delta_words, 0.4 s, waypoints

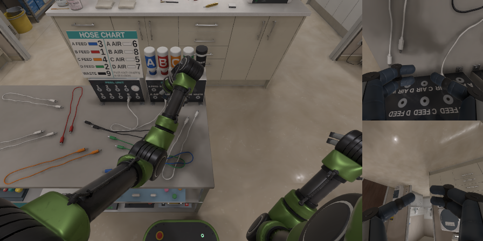R 583 554 302, 32 72 61, -91 6 41, 26, tips 0 -22 130, 12 21 131, -12 21 131. L -31 625 548, 3 99 10, -97 0 24, 27, tips 0 23 130, 12 -21 131, -12 -21 130. Base. Head 0 54. Camera 1566, 0 82 58, 100 0 0

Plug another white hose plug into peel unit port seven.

R right 0 open 1t500500500i500501500m500501500 L right 54 down 39 near 52 cw 10 open 1t500500500i500500500m500499500 B500500500 E501500
